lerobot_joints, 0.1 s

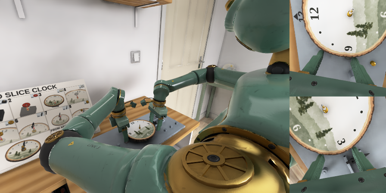R joints 99 32 -102 101 -118 84 -31, 503 -105 40, 3 12 -99, 97 -23 0, 65. L joints 83 22 -77 84 -138 107 -77, 544 75 42, -2 -12 -99, -98 21 -1, 66. Torso joints 251. Base. Camera 85 354 483, 68 -61 -41, -66 -75 3
{"right_j1.pos": 99.0, "right_j2.pos": 31.9, "right_j3.pos": -101.8, "right_j4.pos": 100.8, "right_j5.pos": -118.0, "right_j6.pos": 83.5, "right_j7.pos": -31.2, "right_grip.pos": 59, "left_j1.pos": 82.6, "left_j2.pos": 22.3, "left_j3.pos": -76.7, "left_j4.pos": 84.4, "left_j5.pos": -137.7, "left_j6.pos": 107.3, "left_j7.pos": -76.7, "left_grip.pos": 60, "t1.pos": 251.1, "forward.pos": 0.0, "left.pos": 0.0, "turn_left.pos": 0.0}

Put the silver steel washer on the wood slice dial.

{"right_j1.pos": 99.2, "right_j2.pos": 32.4, "right_j3.pos": -101.8, "right_j4.pos": 101.2, "right_j5.pos": -117.9, "right_j6.pos": 83.6, "right_j7.pos": -31.3, "right_grip.pos": 59, "left_j1.pos": 82.5, "left_j2.pos": 23.1, "left_j3.pos": -76.5, "left_j4.pos": 85.2, "left_j5.pos": -137.8, "left_j6.pos": 107.5, "left_j7.pos": -75.8, "left_grip.pos": 52, "t1.pos": 251.1, "forward.pos": 0.0, "left.pos": 0.0, "turn_left.pos": 0.0}
